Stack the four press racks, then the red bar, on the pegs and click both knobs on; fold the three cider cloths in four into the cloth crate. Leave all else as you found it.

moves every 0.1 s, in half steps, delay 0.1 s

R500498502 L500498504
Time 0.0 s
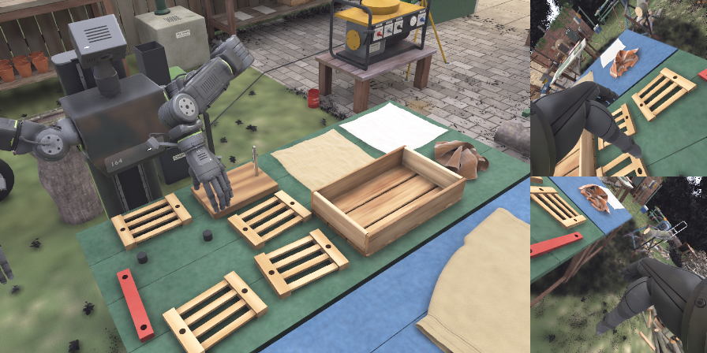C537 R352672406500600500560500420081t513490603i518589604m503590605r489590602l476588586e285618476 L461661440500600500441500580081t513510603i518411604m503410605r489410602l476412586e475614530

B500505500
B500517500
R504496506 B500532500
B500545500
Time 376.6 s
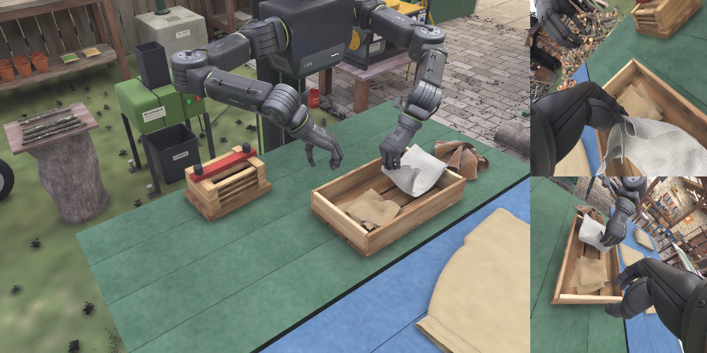C537 R531661469500600500600500503034t512517604i518563606m503563605r489563602l476565592e449614512 L579682493504600503583495555000t509462604i519461605m503455606r490462603l476460591e620629574

hold
hold
hold
hold
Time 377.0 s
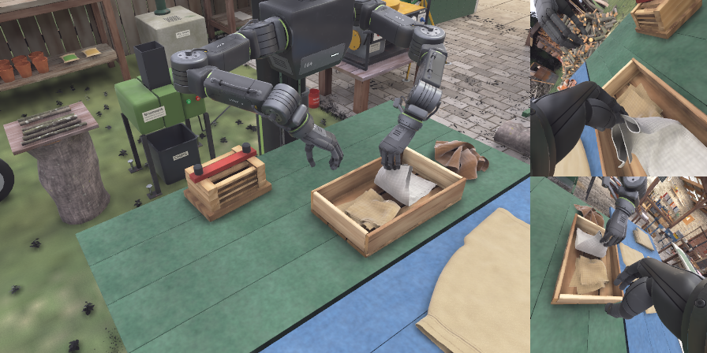C537 R531661469500600500600500503034t512517604i518563606m503563605r489563602l476565592e449614512 L579682493504600503583495555000t509462604i519461605m503455606r490462603l476460591e620629574

hold
hold
hold
hold
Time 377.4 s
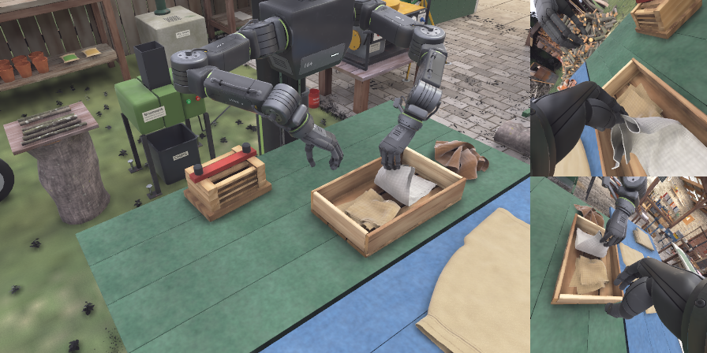C537 R531661469500600500600500503034t512517604i518563606m503563605r489563602l476565592e449614512 L579682493504600503583495555000t509462604i519461605m503455606r490462603l476460591e620629574

hold
hold
hold
hold
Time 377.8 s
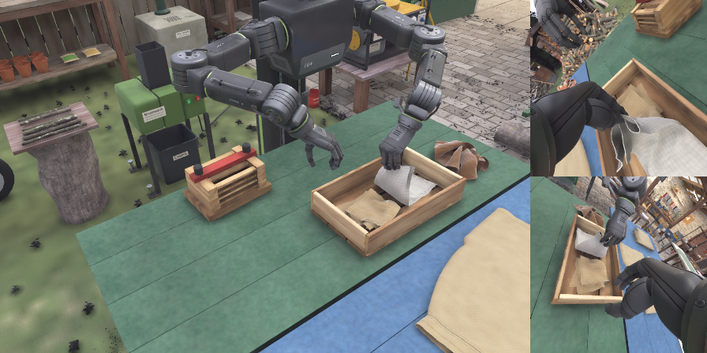C537 R531661469500600500600500503034t512517604i518563606m503563605r489563602l476565592e449614512 L579682493504600503583495555000t509462604i519461605m503455606r490462603l476460591e620629574

hold
hold
hold
hold
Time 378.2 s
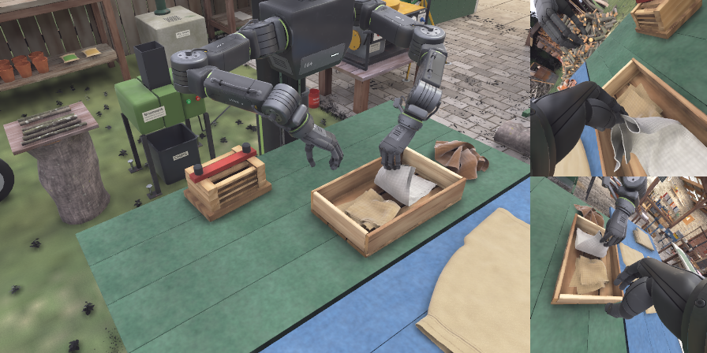C537 R531661469500600500600500503034t512517604i518563606m503563605r489563602l476565592e449614512 L579682493504600503583495555000t509462604i519461605m503455606r490462603l476460591e620629574

hold
hold
L494500498502498498500
L488502493502498496500
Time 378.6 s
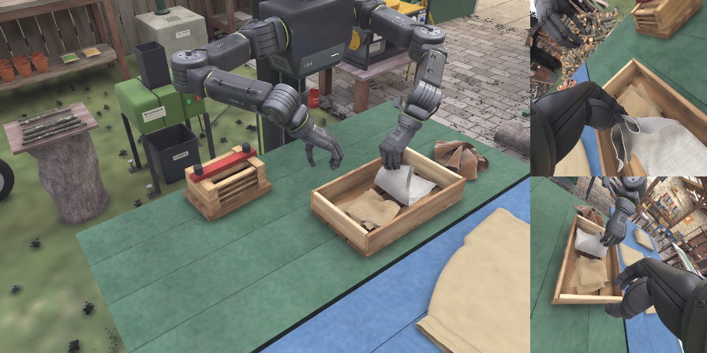C537 R531661469500600500600500503034t512517604i518563606m503563605r489563602l476565592e449614512 L579682493504600503583495555000t509462604i519461605m503455606r490462603l476460591e619629573

L481506489504498494500
L475508485504498492500i494530479
L471508483504496492500
L469508480504496490500
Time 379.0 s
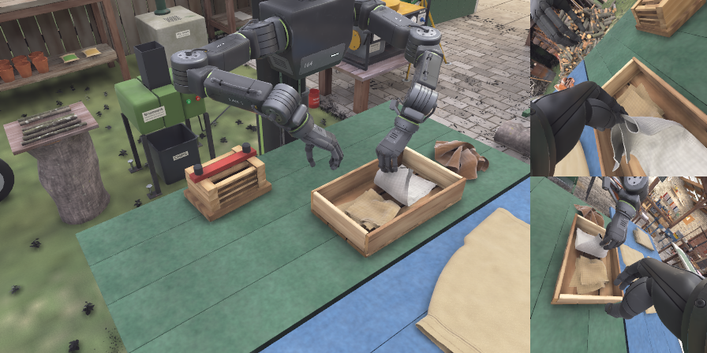C537 R531661469500600500600500503034t512517604i518563606m503563605r489563602l476565592e449614512 L575684491508600506582491556000t509462604i519460605m503455606r490462603l476460591e613629570

L473508483504496490500
L475506485504498492500
L481504489504498494500
L486502495
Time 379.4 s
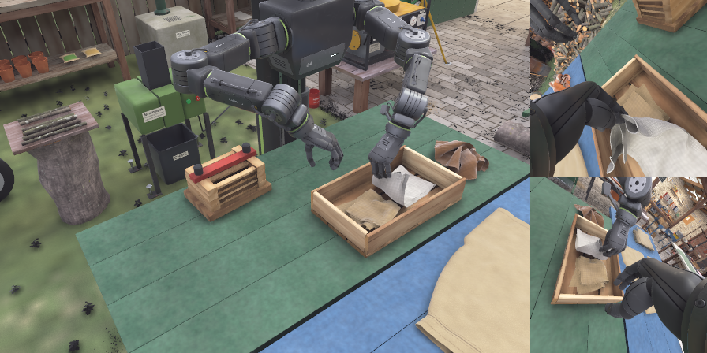C537 R531661469500600500600500503034t512517604i518563606m503563605r489563602l476565592e449614512 L571685487512599509581485557000t509462604i519460605m503455606r490462603l476460591e604629566

L492500500
L498498502500500498500
hold
hold
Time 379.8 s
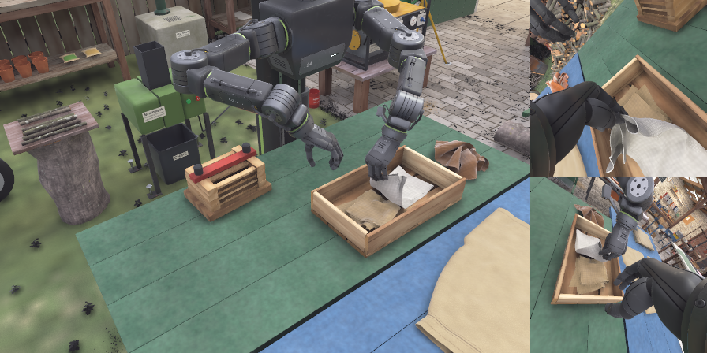C537 R531661469500600500600500503034t512517604i518563606m503563605r489563602l476565592e449614512 L570685486514599510580483557000t509462604i519460605m503455606r490462603l476460591e601629565

hold
L490498498
L482498489
L477498485
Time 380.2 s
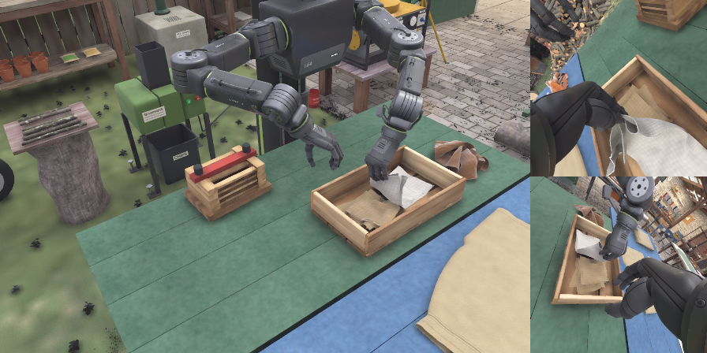C537 R531661469500600500600500503034t512517604i518563606m503563605r489563602l476565592e449614512 L569685486514598510580483557000t509462604i519460605m503455606r490462603l476460591e599629564

L475498485
L482498491
hold
hold
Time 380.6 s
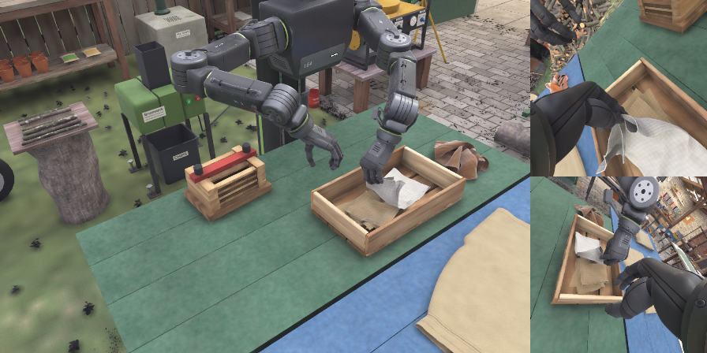C537 R530661469500600500600500503034t512517604i518563606m503563605r489563602l476565592e449614512 L565685482514598510580483557000t509462604i519460605m503455606r490462603l476460591e591629562

hold
R502498504
hold
hold
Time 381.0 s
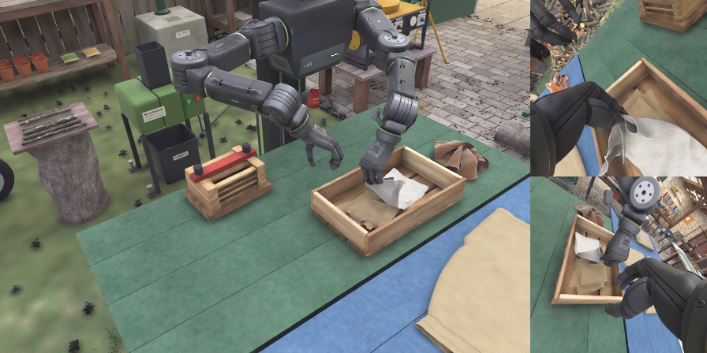C537 R531661469500600500600500503034t512517604i518563606m503563605r489563602l476565592e449614512 L565685482514598510580483557000t509462604i519460605m503455606r490462603l476460591e590629562

L500498506
L500498508
hold
hold
